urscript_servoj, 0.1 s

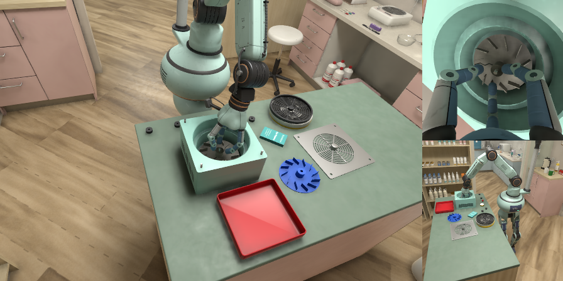R joints 98 40 101 -24 32 -89, -154 -540 948, -30 -12 -95, 93 16 -32, 38, tips 0 -27 146, 24 14 146, -23 13 146. Torso joints 318. Base. Camera -414 -1019 1560, 29 61 -74, 93 -35 7
servoj([1.7104, 0.7024, 1.7695, -0.4134, 0.5537, -1.5480])
rq_move(186)
set_thumb([0.000, -0.027, 0.146])
set_index([0.024, 0.014, 0.146])
set_middle([-0.023, 0.013, 0.146])
set_torso([0.318])
set_base([0.000, 0.000, 0.0000])

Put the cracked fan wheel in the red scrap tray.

servoj([1.7117, 0.7015, 1.7744, -0.4131, 0.5469, -1.5474])
set_middle([-0.023, 0.014, 0.146])
set_base([0.000, 0.000, 0.0006])
